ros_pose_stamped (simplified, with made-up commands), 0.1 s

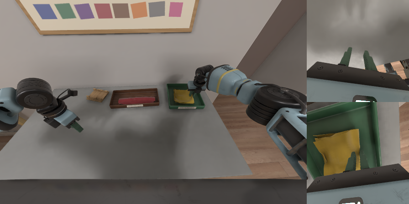R 703 -275 36, 19 0 -98, 2 -100 0, 12. L 400 342 132, 0 0 -100, -46 -89 0, 36. Base. Head 0 49. Camera 184 0 547, 66 0 -75, 0 -100 0
right_pose: {position: {x: 0.7035, y: -0.2748, z: 0.0357}, orientation: {x: 0.995, y: 0.008, z: 0.097, w: 0.001}}
right_gripper: {position: 0.0125}
left_pose: {position: {x: 0.3999, y: 0.3422, z: 0.1320}, orientation: {x: -0.972, y: 0.237, z: 0.000, w: 0.002}}
left_gripper: {position: 0.0362}
base: {forward: 0.0000, left: 0.0000, turn_left: 0.000}
head: {pan: -0.001, tilt: 0.851}

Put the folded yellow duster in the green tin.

right_pose: {position: {x: 0.7035, y: -0.2768, z: 0.0387}, orientation: {x: 0.995, y: 0.008, z: 0.097, w: 0.001}}
right_gripper: {position: 0.0361}
left_pose: {position: {x: 0.4000, y: 0.3419, z: 0.1321}, orientation: {x: -0.972, y: 0.237, z: 0.000, w: 0.002}}
base: {forward: -0.0001, left: -0.0001, turn_left: 0.000}
head: {pan: 0.000, tilt: 0.850}
